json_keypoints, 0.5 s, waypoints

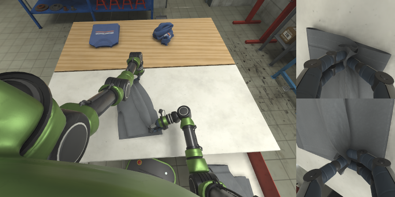R 340 79 829, -29 43 -86, 48 -71 -52, 0, tips 0 -4 144, 12 10 146, -12 8 146. L 652 369 828, -28 44 -85, 46 -72 -52, 0, tips 0 11 144, 12 -7 147, -12 -7 146. Base. Head 20 60. Camera 97 24 1664, 47 17 -87, 34 -94 0
{"right": {"points": [374.4, 27.1, 931.7, 335.3, 85.7, 834.0, 344.9, 71.5, 823.7], "thumb": [0.0, -3.5, 144.4], "index": [11.5, 9.8, 146.3], "middle": [-11.5, 8.3, 146.2]}, "left": {"points": [686.0, 316.3, 930.4, 657.0, 361.5, 822.6, 647.7, 376.0, 833.1], "thumb": [0.0, 10.6, 144.2], "index": [11.5, -6.7, 147.0], "middle": [-11.5, -6.6, 146.2]}, "base": [0.0, 0.0, 0.000], "head": [0.351, 1.050]}

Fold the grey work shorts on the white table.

{"right": {"points": [369.9, 34.4, 967.9, 330.1, 93.4, 870.8, 339.7, 79.4, 860.3], "thumb": [0.0, 25.0, 124.7], "index": [11.5, -14.7, 133.4], "middle": [-11.5, -16.0, 133.4]}, "left": {"points": [679.5, 327.0, 948.4, 653.3, 367.1, 838.0, 643.6, 381.8, 847.4], "thumb": [0.0, -19.3, 126.0], "index": [11.5, 19.7, 132.5], "middle": [-11.5, 17.2, 133.1]}, "base": [-0.1, 0.2, 0.000]}
